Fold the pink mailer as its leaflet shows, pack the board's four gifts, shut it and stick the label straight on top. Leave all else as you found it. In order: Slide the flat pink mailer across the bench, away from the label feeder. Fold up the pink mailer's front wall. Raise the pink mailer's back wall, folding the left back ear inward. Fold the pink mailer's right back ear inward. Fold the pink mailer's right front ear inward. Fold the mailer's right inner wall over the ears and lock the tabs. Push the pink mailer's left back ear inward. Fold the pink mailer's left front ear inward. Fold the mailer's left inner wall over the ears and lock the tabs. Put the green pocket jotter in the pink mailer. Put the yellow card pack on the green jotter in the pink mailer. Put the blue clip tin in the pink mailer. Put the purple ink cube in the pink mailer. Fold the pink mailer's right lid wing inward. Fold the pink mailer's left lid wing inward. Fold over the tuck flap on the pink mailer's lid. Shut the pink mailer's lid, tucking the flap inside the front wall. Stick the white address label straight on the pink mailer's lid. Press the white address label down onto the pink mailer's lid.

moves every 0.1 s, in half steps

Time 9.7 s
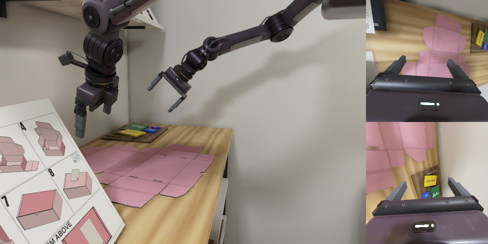C512 R476539533433573510430433526110e595466544 L442541432473586543533466588110e519456362

R503534499e491536495 L503534499e497536510
R502546501e492544493 L502544501e496544511
R502550501e493546492 L502548501e498548512
R504544500e492544493 L504544500e499546511
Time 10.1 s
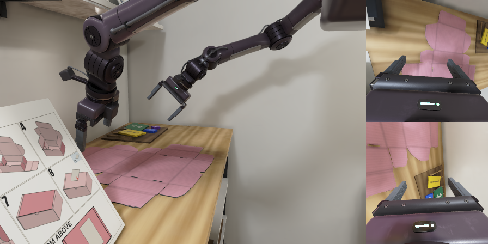C512 R476549533433574510430433526110e595475544 L442551432473586543533466588110e519465362

R504538500e494542494 L504540500e497542510
R504538500e494542494 L503536499e497540510
R503534499e493540496 L503532499e496540507
R502522501e494534499 L503522499e496532503
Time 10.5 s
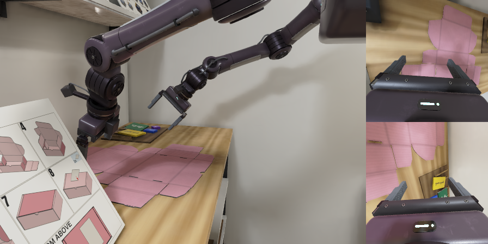C512 R476558533433573510430433526110e595484544 L442560432473586543533466588110e519474362

R502506501
hold
hold
hold
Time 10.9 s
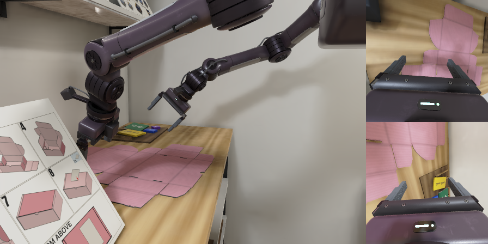C512 R476559533433573510431433526110e595485544 L442561432473586543533466588110e519475362

hold
R502518501500500500460 L503516502500500500460
R502536501500500500460 L503534502502500501460
R503542502500500500460 L503540502502500501460
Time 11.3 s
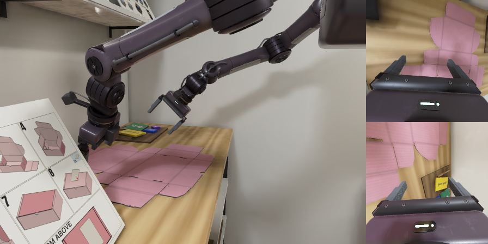C512 R476563533433574510430433526110e594487543 L442565432473586544533466588110e520477363

R504540500500500500500 L503538502
R506540501 L504538500499500502460
R504540500500502500460 L505540498499500502462
R504538500500502500460 L504538500
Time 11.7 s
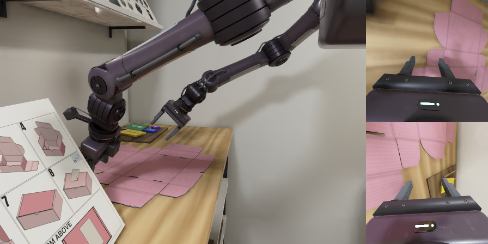C512 R476572533433574511430433526071e593490539 L442574432472586544533466588054e520481368

R505538496500500500474 L506536501
R505530498 L505528498
R505518498 L505518498
R504512500 L505510498500500500500
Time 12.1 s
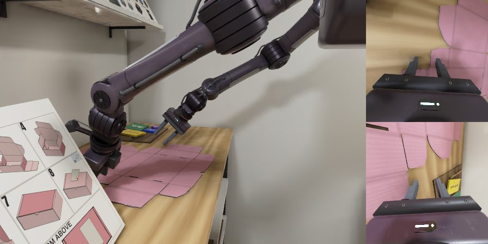C512 R476579533433574511430433526045e591492536 L442581432472586544533466588045e521484372

R504510500 L507510499
R504506500
hold
hold
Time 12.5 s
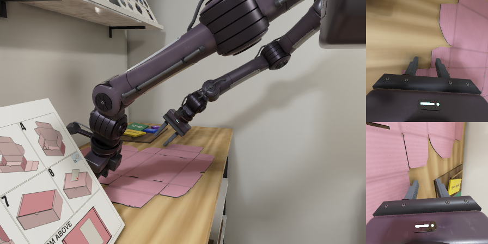C512 R477580533433574511431433526045e591493535 L442582432472585544533466588044e521484373

R516504495 L516504495
R528504491 L531504490
R539504487500496500500 L554504482499498497500
R546504484498494499500 L569504479499494497500
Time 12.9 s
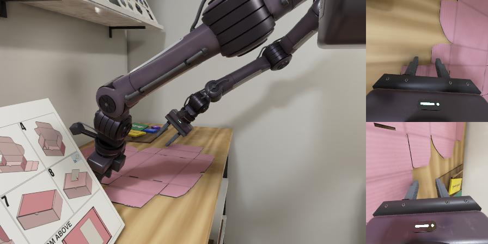C512 R480580532432573510431432526044e595493538 L447582431472585544533466588044e523485365

R547504485499492497500 L573504477501492498500e523502442
R544504488501492498500 L569504479499494497500
R538506489501492498500 L565504482499494497500
R536506488499494497500 L564504483500492496500
